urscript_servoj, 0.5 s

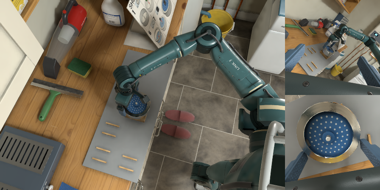R joints 105 47 -112 86 -79 80 -130, 518 -282 86, -1 0 -100, 23 97 -1, 110. L joints 26 31 16 117 -75 81 -5, 431 201 297, 35 -93 -7, -84 -34 42, 110. Torso joints 420. Base. Camera 354 106 1064, 11 -39 -91, -98 -19 -4
servoj([1.8259, 0.8149, -1.9560, 1.5058, -1.3802, 1.3963, -2.2742]) # right
rq_move(0) # right
servoj([0.4579, 0.5468, 0.2738, 2.0499, -1.3099, 1.4145, -0.0856]) # left
rq_move(0) # left
set_torso([0.420])
set_base([0.000, 0.000, 0.0000])

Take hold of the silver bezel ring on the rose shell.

servoj([1.8336, 0.8200, -1.9588, 1.5531, -1.3880, 1.3921, -2.5805]) # right
servoj([0.4597, 0.5472, 0.2734, 2.0499, -1.3096, 1.4145, -0.0839]) # left
set_torso([0.419])
